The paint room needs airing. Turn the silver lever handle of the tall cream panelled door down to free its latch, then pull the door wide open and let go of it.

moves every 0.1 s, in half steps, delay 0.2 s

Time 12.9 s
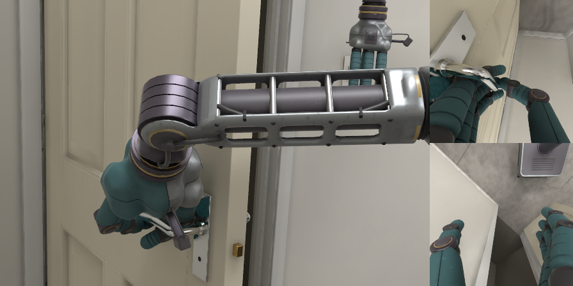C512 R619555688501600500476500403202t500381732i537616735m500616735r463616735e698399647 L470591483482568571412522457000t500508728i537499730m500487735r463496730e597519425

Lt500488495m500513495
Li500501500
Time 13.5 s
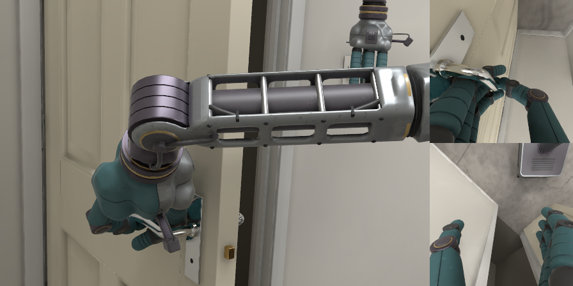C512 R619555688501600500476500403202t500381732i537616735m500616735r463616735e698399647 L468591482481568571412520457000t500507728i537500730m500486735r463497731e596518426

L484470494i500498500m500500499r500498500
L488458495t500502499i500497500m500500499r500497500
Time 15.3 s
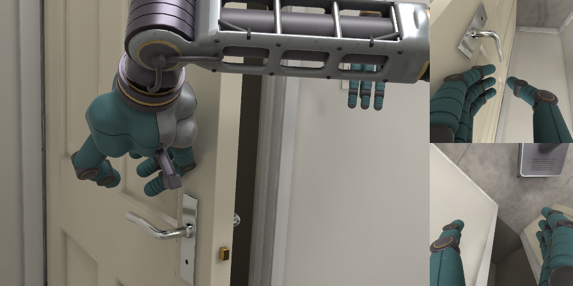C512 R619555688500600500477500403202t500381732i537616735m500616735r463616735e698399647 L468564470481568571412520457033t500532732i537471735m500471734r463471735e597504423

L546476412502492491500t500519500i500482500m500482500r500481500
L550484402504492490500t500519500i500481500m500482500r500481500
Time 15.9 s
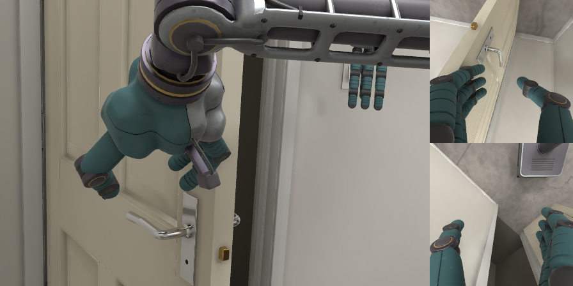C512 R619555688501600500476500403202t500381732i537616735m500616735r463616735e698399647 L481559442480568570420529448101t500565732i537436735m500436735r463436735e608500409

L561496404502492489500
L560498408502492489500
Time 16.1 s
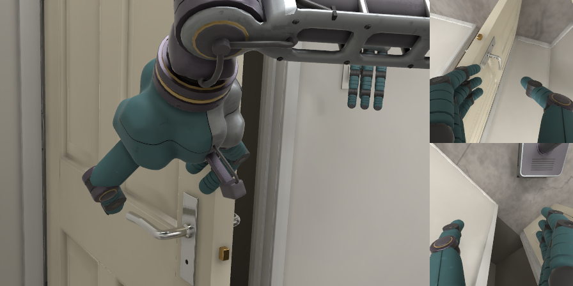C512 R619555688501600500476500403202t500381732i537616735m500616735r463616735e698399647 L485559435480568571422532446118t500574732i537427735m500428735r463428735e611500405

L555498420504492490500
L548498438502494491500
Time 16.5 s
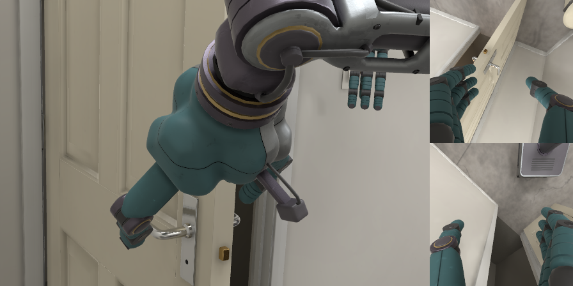C512 R619555688501600500476500403202t500381732i537616735m500616735r463616735e698399648 L496559416479567571428539442135t500583732i537421735m500420735r463420735e618500399

L507496498
hold
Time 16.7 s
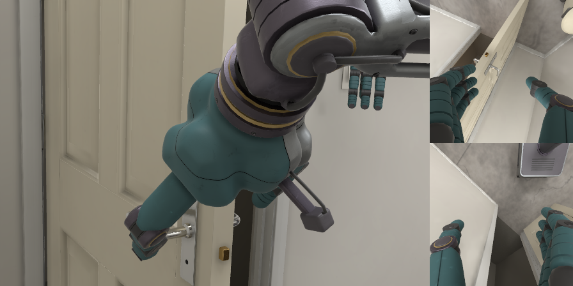C512 R619555688501600500476500403202t500381732i537616735m500616735r463616735e698399648 L499559412479568571430540441135t500583732i537421735m500420735r463420735e619500397

hold
hold
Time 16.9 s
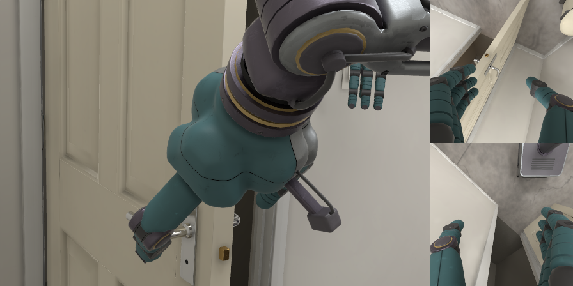C512 R619555688501600500477500403202t500381732i537616735m500616735r463616735e698399648 L500559412480568571430540441135t500583732i537421735m500420735r463420735e619500398

L503494503
L503494506
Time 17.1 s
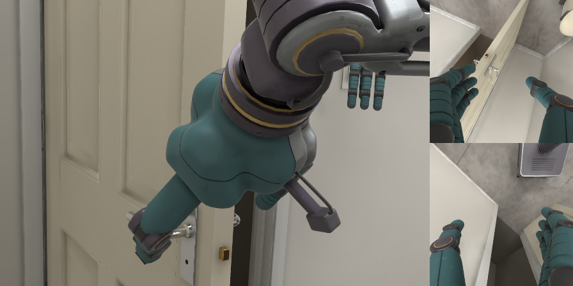C512 R619555688501600500477500403202t500381732i537616735m500616735r463616735e698399648 L499559412480568571430540441135t500583732i537421735m500420735r463420735e619500398

L505494510
L505494507
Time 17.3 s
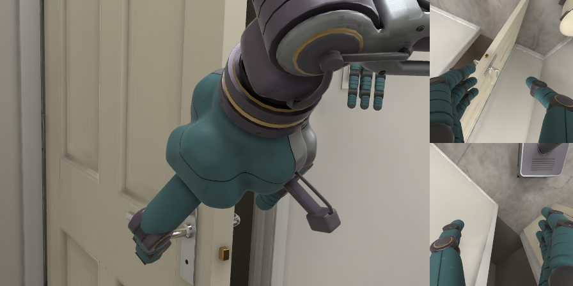C512 R619555688501600500476500403202t500381732i537616735m500616735r463616735e698399647 L499559412480568571430540441135t500583732i537421735m500420735r463420735e618500398

hold
hold
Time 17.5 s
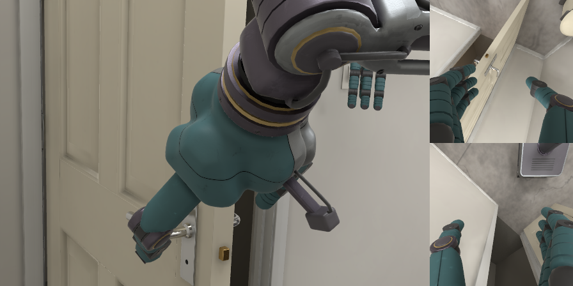C512 R619555688501600500476500403202t500381732i537616735m500616735r463616735e698399648 L500559413480568570430540441135t500583732i537421735m500420735r463420735e619500397

hold
hold
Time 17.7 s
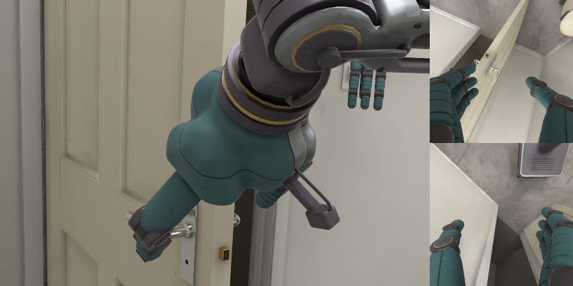C512 R619555688501600500476500403202t500381732i537616735m500616735r463616735e698399647 L500559413480568570430540441135t500583732i537421735m500420735r463420735e619499398

hold
hold
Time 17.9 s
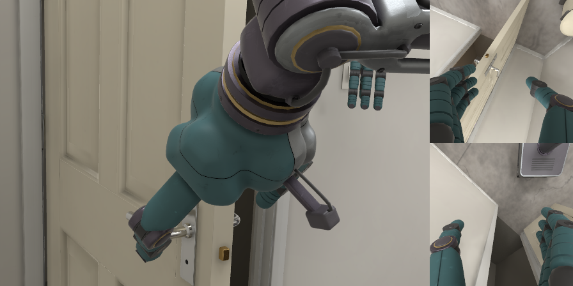C512 R619555688501600500476500403202t500381732i537616735m500616735r463616735e698399647 L500559413480568570430540441135t500583732i537421735m500420735r463420735e619500398

hold
hold
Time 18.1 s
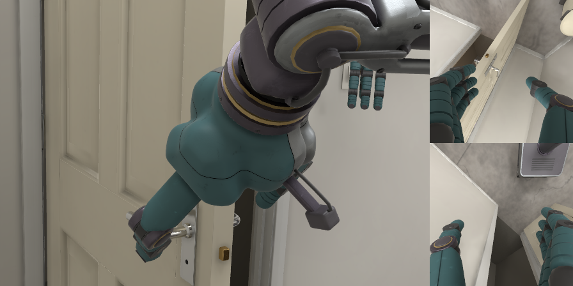C512 R619555688501600500476500403202t500381732i537616735m500616735r463616735e698399647 L500559413480568571430540441135t500583732i537421735m500420735r463420735e619500398

hold
hold
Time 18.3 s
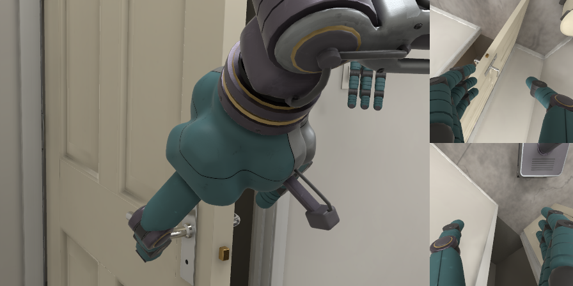C512 R619555688501600500476500403202t500381732i537616735m500616735r463616735e698399647 L500559413480568571430540441135t500583732i537421735m500420735r463420735e619500398

done
